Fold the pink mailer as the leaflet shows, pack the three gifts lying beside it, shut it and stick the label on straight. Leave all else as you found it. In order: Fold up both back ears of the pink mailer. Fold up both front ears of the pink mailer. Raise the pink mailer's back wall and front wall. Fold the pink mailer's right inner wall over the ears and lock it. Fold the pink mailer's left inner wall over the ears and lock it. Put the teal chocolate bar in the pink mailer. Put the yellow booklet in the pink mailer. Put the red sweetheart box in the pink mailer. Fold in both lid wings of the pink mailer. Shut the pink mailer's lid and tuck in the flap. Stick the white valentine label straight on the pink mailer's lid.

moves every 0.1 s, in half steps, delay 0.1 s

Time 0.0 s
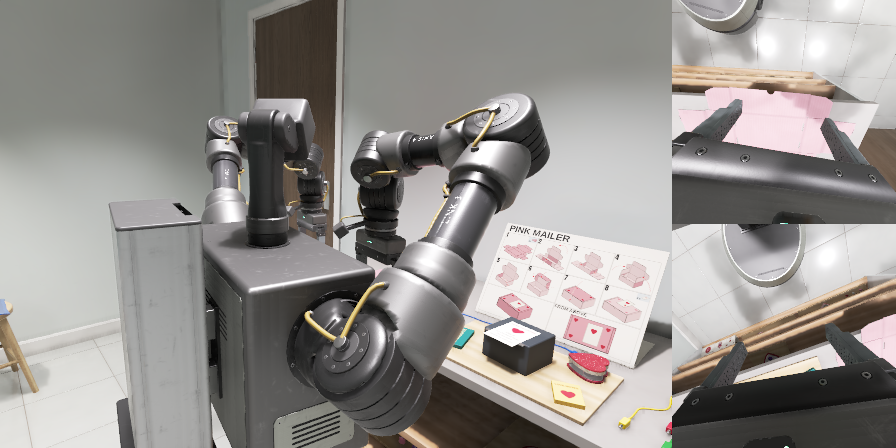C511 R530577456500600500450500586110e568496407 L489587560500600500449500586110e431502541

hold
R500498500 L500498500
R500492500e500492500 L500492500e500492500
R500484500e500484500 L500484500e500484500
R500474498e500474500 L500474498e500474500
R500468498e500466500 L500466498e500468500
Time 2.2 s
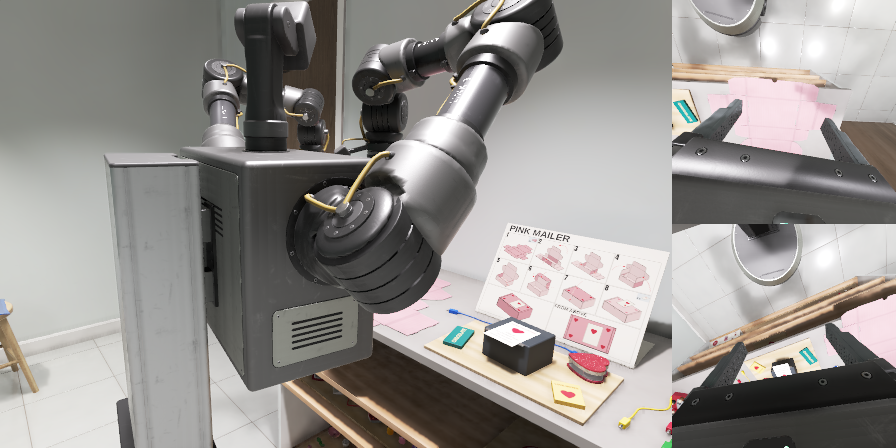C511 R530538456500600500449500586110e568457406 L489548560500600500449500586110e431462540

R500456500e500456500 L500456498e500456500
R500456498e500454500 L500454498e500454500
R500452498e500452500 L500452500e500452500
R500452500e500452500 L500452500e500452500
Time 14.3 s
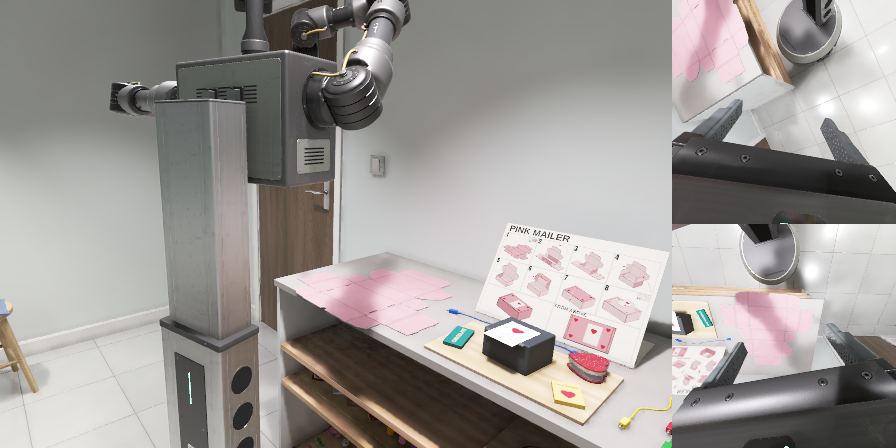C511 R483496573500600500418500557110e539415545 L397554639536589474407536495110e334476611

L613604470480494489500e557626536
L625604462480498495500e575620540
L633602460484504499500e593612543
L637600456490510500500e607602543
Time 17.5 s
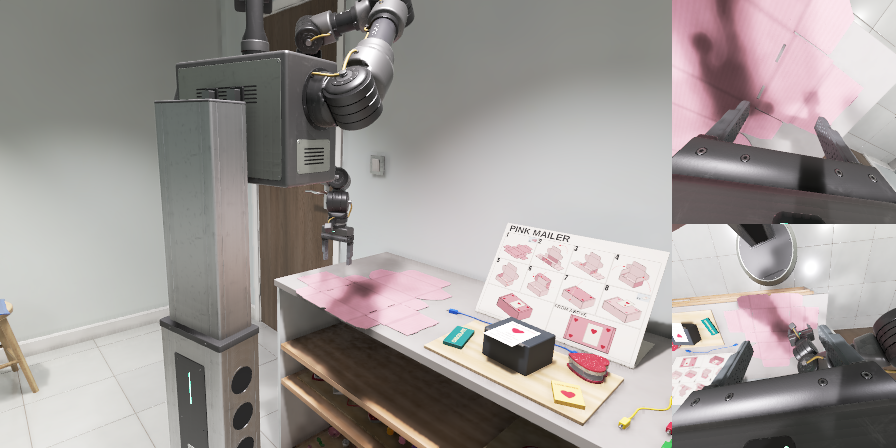C511 R486503572500600500428500569084e541416545 L509610613500600500418500557084e456514625

R550582488500560500460 L502526502500500500460
R550584488500562500500 L500528500500500500460
R550584486500564500460 L498528498500500500460
R550584486500564500463 L498532498500500500466
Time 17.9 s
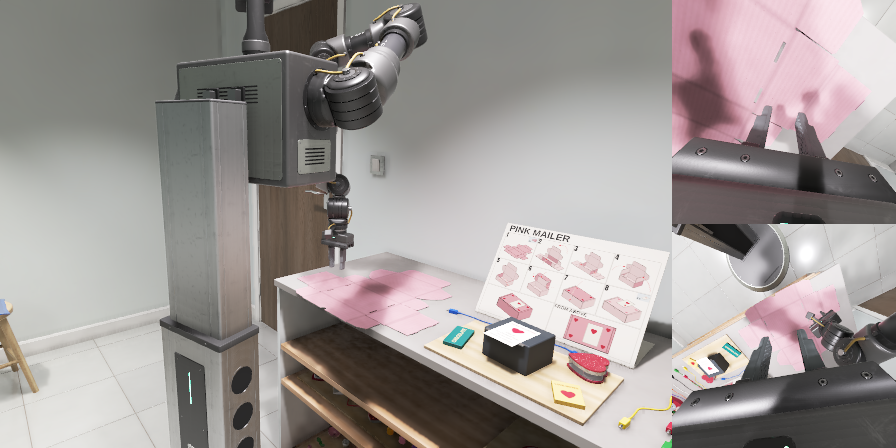C511 R497520570500600500463500593030e550427550 L509616614500600500418500557027e456517623

R552586484500564500500 L500534500
R556592484500568500500 L500538500
R558594486500570500500e544574507 L502538500
R558596486500570500500e546572501 L500532500
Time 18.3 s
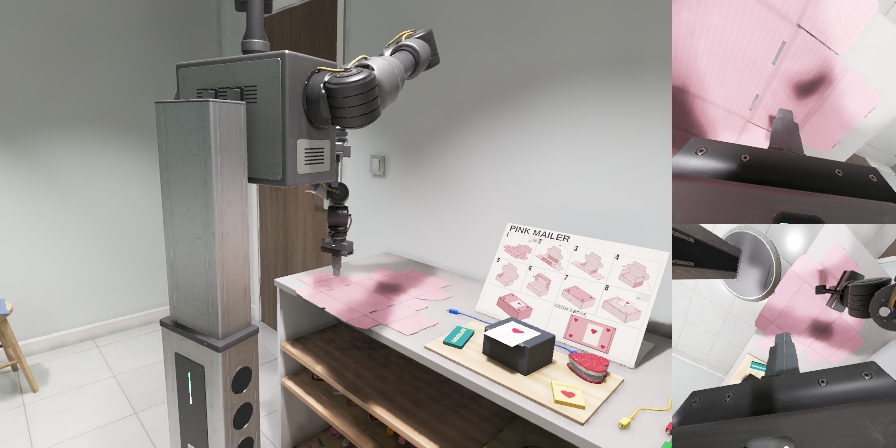C511 R507538567500600500508500600000e560442553 L509623614500600500418500557000e457521620

R558596484500570498500e546578499 L500524498
R556596484500572498500e546584495 L498516500
R556594486502570500500 L500512500
R556594486502570500500
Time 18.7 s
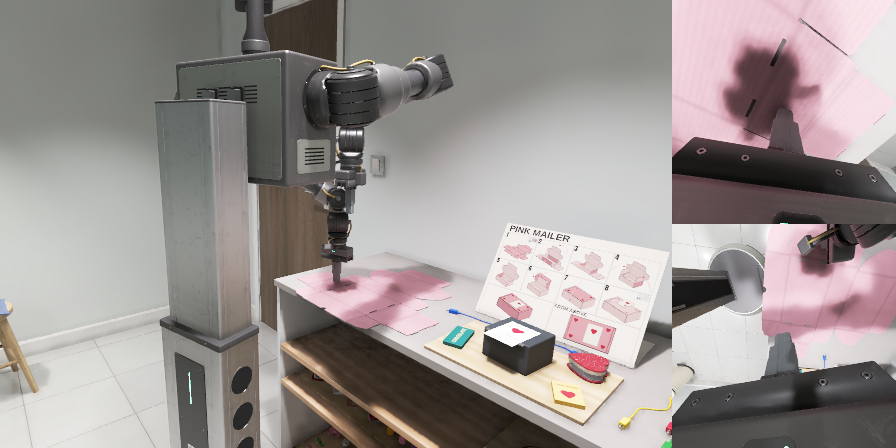C511 R519558564500600499555501584000e570458553 L509628614500600500418500557000e458524617

R558594484500570500500
R558594484500570500500
R558596484500570498500
R556594486500570498500e539574461
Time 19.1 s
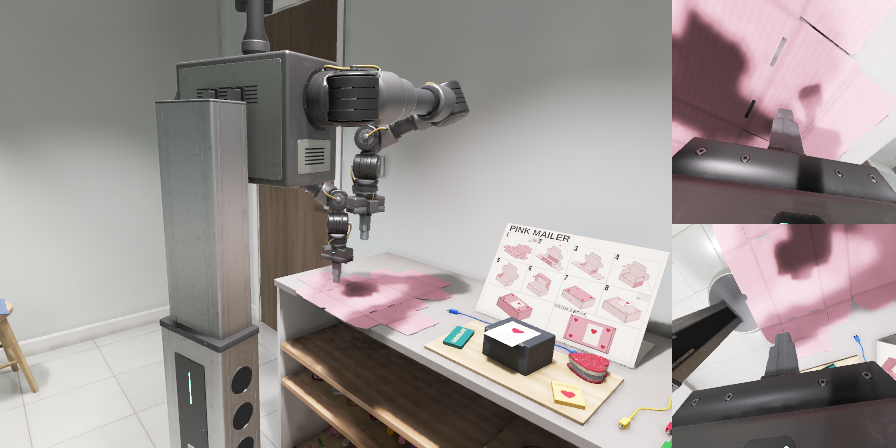C511 R532579561500600499591500542000e582480545 L509628614500600500418500557000e458525617

R554594486500570500500
R556594486502570500500
R558596486502570498500
R558594486502570498500
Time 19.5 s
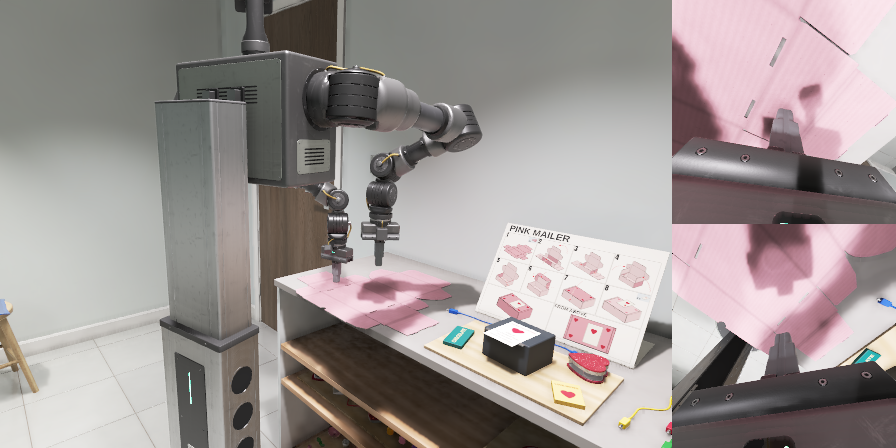C511 R542596559500600500600500500000e588491538 L509628614500600500418500557000e458525617

R556594486500570500500
R554592486500566500500
R548588488502558500500e505558460
R532576491502538500500
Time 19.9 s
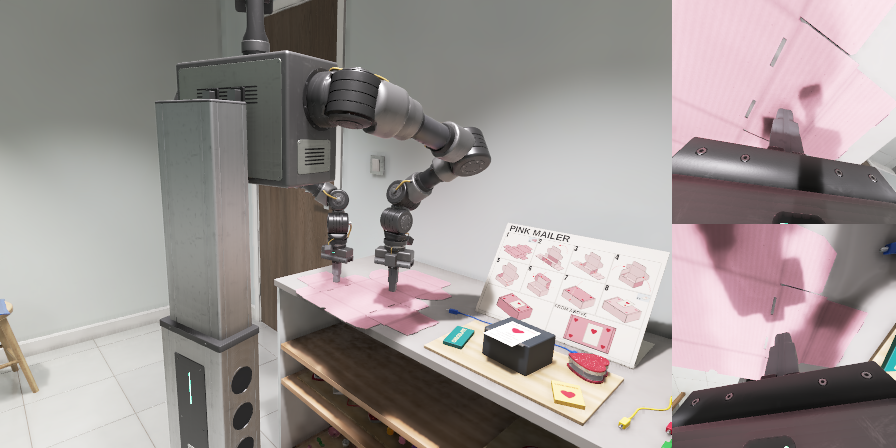C511 R554618556500600500586500450000e591509526 L509628613500600500418500557000e458525617

R512560496
R502542500500504498500
R498530502
R498516502
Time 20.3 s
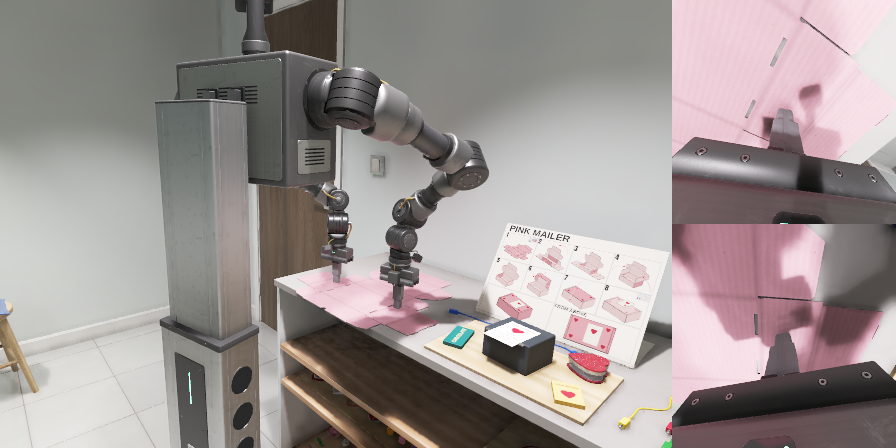C511 R556627555500600500582500443000e590514524 L509628613500600500418500557000e458525617

hold
hold
hold
L500502500
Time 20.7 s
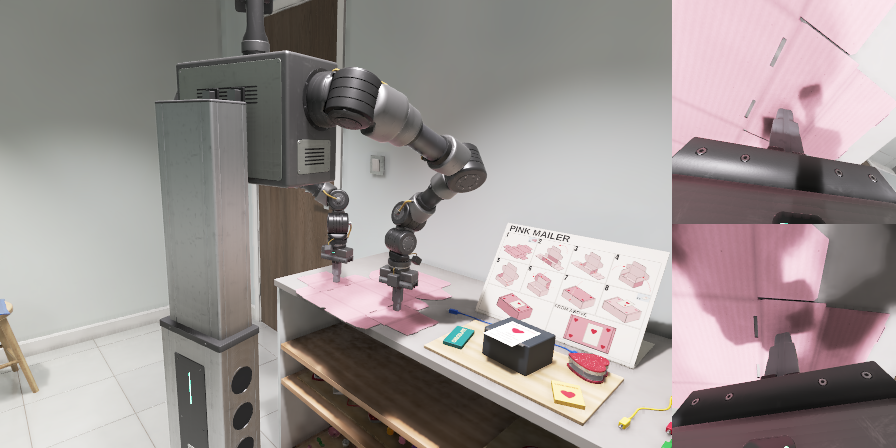C511 R556629555500600500582500443000e589516525 L509628613500600500418500557000e458525617

R500502500 L500504500
R500506500 L500506500
R500506498 L500506500
R500506502 L496506502
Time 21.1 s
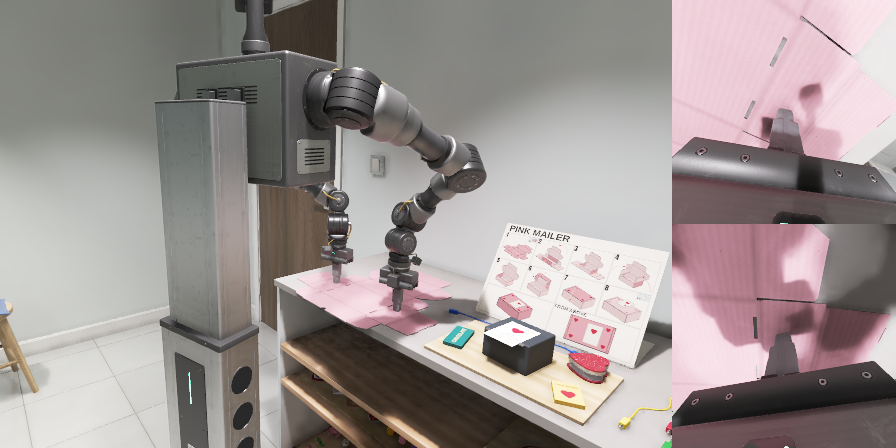C511 R556629555500600500582500443000e589516525 L509629614500600500418500557000e459525616

R498506508 L494506504
R499506520 L486506510
R499506538 L477506519
R498506554 L469508527
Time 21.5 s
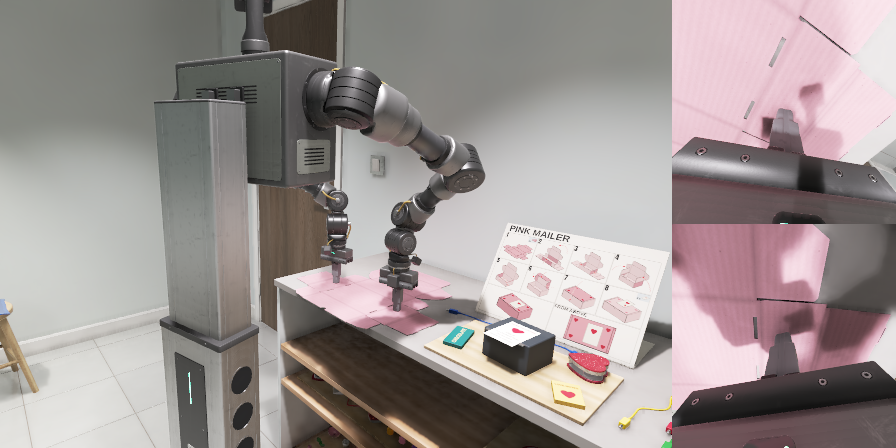C511 R556629556500600499582499443000e588517526 L508629614500600500418500557000e458525617

R496504562 L465508533
R496504566 L463508535
R496504562 L461508535
R498504562 L465508531
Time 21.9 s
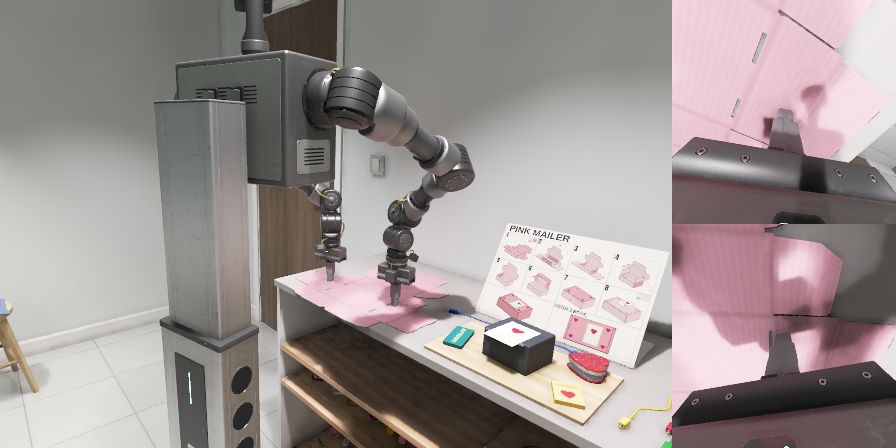C511 R555629567500600500582500443000e583517532 L502629619501600499418501557000e452525621

R498504556 L465508531
R496504558 L465508531
R496504554 L465508531
R496504552 L465508531
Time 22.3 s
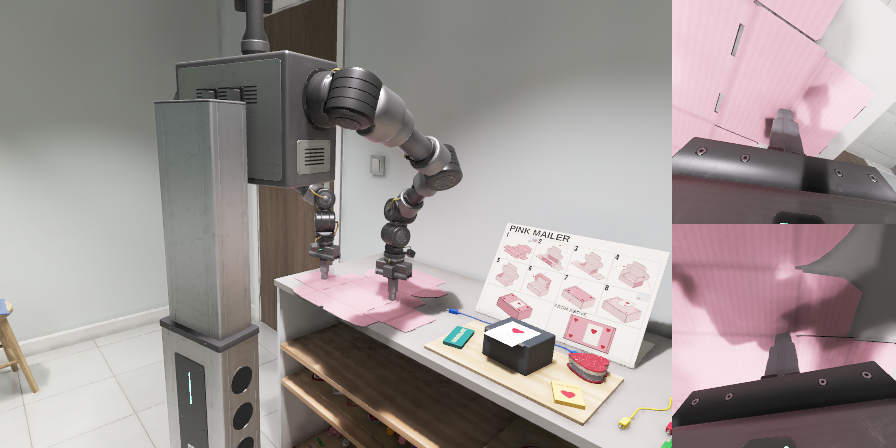C511 R555629577500600499582499443000e577517538 L497629623501600499418501557000e447525624

R496504552 L465508529
R495504544 L469508525
R497504534 L475508521
R499504522
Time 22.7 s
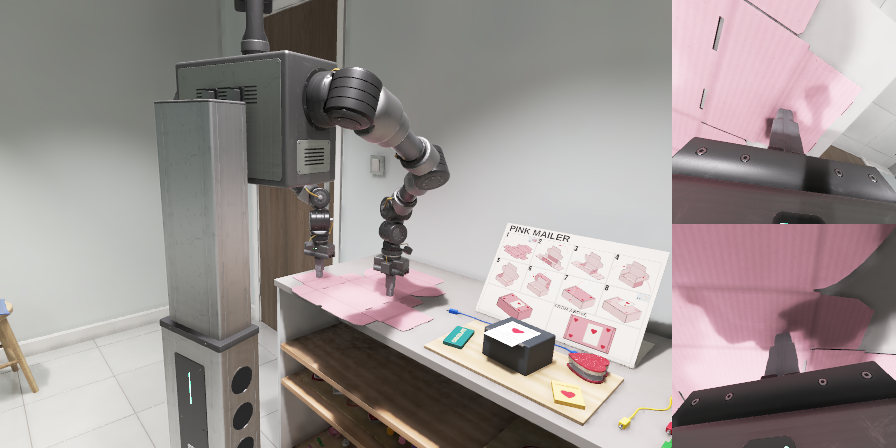C511 R554629587500600499582499443000e569518545 L492629628501600499418501557000e442524627

R498504510 L488508510
hold
hold
R500490502 L492500506
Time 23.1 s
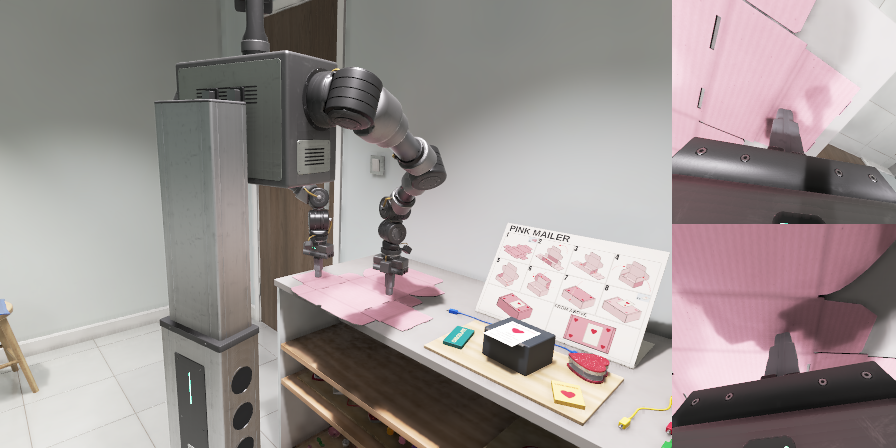C511 R553629588500600500582500443000e568518546 L492629628501600499418501557000e441524627

R504478498 L490490508502500502500
R521474475500496500500 L485478520502506502500
R536482449502492502500 L477472533500514502500
R536502445502492502500 L464480551500522502500
